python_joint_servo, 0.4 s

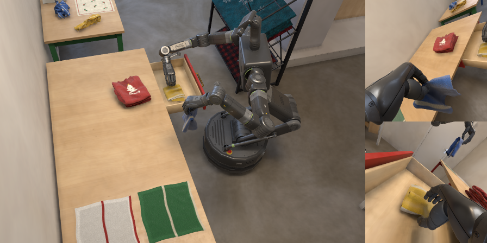R joints 70 26 -63 56 115 -81 -89, 546 -89 708, -9 28 -96, -30 91 29, 53, tips 15 13 124, 21 81 125, 4 81 125, -13 81 121, -27 83 110. L joints 104 91 -62 108 99 -74 3, 445 429 1022, 13 -4 -99, -95 29 -14, 0, tips 14 -44 122, 16 -59 125, 4 -59 126, -12 -53 122, -28 -54 110. Torso joints 172. Base. Camera 563 1588 2383, -4 -62 -78, -100 0 6
right.servo_j([1.228, 0.445, -1.093, 0.986, 2.003, -1.420, -1.556])
right.gripper.move(0.053)
right.move_thumb(0.015, 0.013, 0.124)
right.move_index(0.021, 0.081, 0.125)
right.move_middle(0.004, 0.081, 0.125)
right.move_ring(-0.013, 0.081, 0.121)
right.move_little(-0.027, 0.083, 0.110)
left.servo_j([1.809, 1.596, -1.086, 1.893, 1.722, -1.300, 0.048])
left.gripper.move(0.000)
left.move_thumb(0.014, -0.044, 0.122)
left.move_index(0.016, -0.059, 0.125)
left.move_middle(0.004, -0.059, 0.126)
left.move_ring(-0.012, -0.053, 0.122)
left.move_little(-0.028, -0.054, 0.110)
torso.move(0.172)
base.move(0.000, 0.000, 0.000)

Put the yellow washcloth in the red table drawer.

right.servo_j([1.207, 0.424, -1.091, 0.940, 1.990, -1.414, -1.597])
right.move_index(0.021, 0.080, 0.125)
left.move_thumb(0.020, -0.073, 0.105)
left.move_index(0.020, -0.037, 0.116)
left.move_middle(0.005, -0.046, 0.120)
left.move_ring(-0.012, -0.052, 0.122)
